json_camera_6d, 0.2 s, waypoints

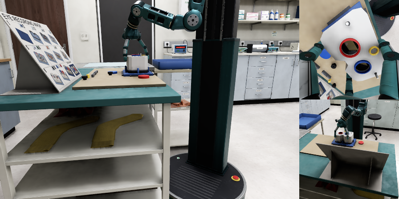R -96 -231 1082, -1 97 26, 59 21 -78, 134, tips 0 -74 155, 73 42 152, -59 34 156. Base. Camera 1014, -1 -97 -26
{"arm": {"position": [-0.096, -0.231, 1.082], "rotation": [0.804, -0.151, 0.575, 0.594, 0.213, -0.775], "gripper": 0.134, "thumb": [0.000, -0.074, 0.155], "index": [0.073, 0.042, 0.152], "middle": [-0.059, 0.034, 0.156]}, "base": [0.000, 0.000, 0.000]}

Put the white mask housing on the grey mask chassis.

{"arm": {"position": [-0.096, -0.232, 1.082], "rotation": [0.805, -0.149, 0.574, 0.593, 0.205, -0.779], "gripper": 0.148, "thumb": [0.000, -0.085, 0.152], "index": [0.072, 0.041, 0.153], "middle": [-0.072, 0.041, 0.154]}, "base": [0.000, 0.000, 0.000]}
